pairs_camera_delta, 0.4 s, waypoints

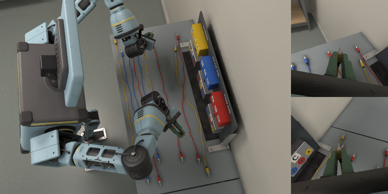R 157 164 1389, 63 70 33, -66 71 -24, 11. L 24 -322 1620, 36 -48 80, 90 39 -17, 11. Base. Camera 1553, -3 -36 -93

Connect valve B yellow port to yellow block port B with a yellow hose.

R: position x=+24 y=-146 z=+39 rotation rx=-0.7 ry=-9.1 rz=-23.0 grip=-11 | L: position x=+54 y=+0 z=-78 rotation rx=+0.5 ry=+9.0 rz=+23.7 grip=-11 | base forward=+0 left=+0 turn_left=+0.0
